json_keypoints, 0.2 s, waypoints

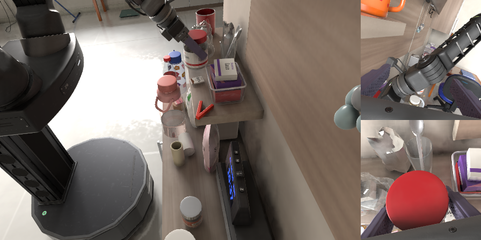R 590 47 387, 59 12 -80, 21 -98 0, 79. L 445 136 619, 22 -97 -12, -97 -23 11, 110. Camera 530 -673 766, -3 72 -70, 99 -5 -10
{"right": {"points": [519.9, 32.5, 483.6, 579.7, 95.8, 387.3, 600.6, -1.2, 387.6]}, "left": {"points": [418.3, 251.9, 633.8, 381.8, 120.6, 625.8, 507.5, 150.8, 612.0]}}

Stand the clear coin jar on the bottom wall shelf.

{"right": {"points": [542.0, 37.7, 472.2, 603.3, 96.4, 376.4, 622.2, 9.1, 376.6]}, "left": {"points": [418.2, 251.8, 633.9, 381.5, 120.6, 625.8, 507.3, 150.8, 612.2]}}
